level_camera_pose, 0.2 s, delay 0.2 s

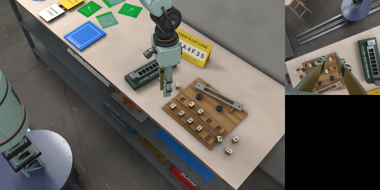R 71 1022 740, 3 98 -19, -26 19 95, 34. Base. Camera 1986, -2 82 57, 100 3 0
R518755435503598481474519595034 B500500500

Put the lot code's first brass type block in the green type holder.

R535767457501600496520503598034
